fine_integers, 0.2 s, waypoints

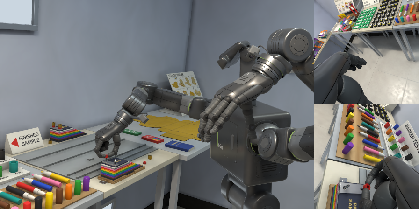R 502 -134 76, 4 0 -100, 95 30 3, 2, tips 17 34 107, 18 58 108, 6 45 64, -10 42 58, -22 41 52. L 381 494 354, 0 0 -100, -100 0 0, 96, tips 15 12 123, 21 -106 124, 4 -106 125, -13 -107 122, -28 -104 102. Base. Camera 788 1195 556, -32 -93 -19, -95 31 10
50160,-13400,7577,18481,25065,357,234,1692,3382,10653,1837,5776,10764,641,4456,6420,-1033,4219,5757,-2178,4112,5228,38146,49448,35384,22199,-22196,6,9600,1502,1196,12309,2112,-10564,12424,399,-10617,12530,-1257,-10692,12154,-2815,-10436,10223,0,0,0

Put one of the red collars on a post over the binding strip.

50216,-13440,7302,18482,25066,358,57,1738,3769,10516,1882,5366,10522,641,4465,6422,-1062,4161,5738,-2141,4112,5216,38160,49448,35380,22205,-22202,15,9600,1501,1196,12309,2112,-10563,12425,399,-10617,12531,-1257,-10692,12153,-2815,-10435,10223,-2,-1,0
